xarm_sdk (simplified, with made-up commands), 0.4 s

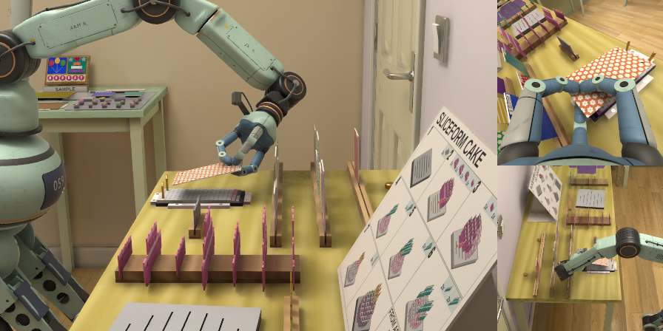R 495 -210 76, -43 -77 -46, -42 63 -66, 3, tips 0 -10 133, 9 3 133, -7 4 143. Base. Camera 602 -1570 463, -5 96 -27, 100 5 -2
arm.set_servo_cartesian([494.7, -210.3, 75.6, -125.3, -36.6, 173.5])
arm.set_gripper_position(15)
arm.move_thumb(0.0, -9.6, 133.0)
arm.move_index(9.1, 3.4, 132.5)
arm.move_middle(-7.3, 4.2, 143.3)
base.move(0.0, 0.0, 0.0)

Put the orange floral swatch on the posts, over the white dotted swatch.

arm.set_servo_cartesian([471.9, -210.8, 83.2, -123.7, -35.9, 172.1])
arm.set_gripper_position(3)
arm.move_thumb(0.0, -9.2, 132.9)
arm.move_index(8.1, 4.3, 132.5)
arm.move_middle(-0.3, 0.5, 139.6)
base.move(0.1, -0.1, 0.0)
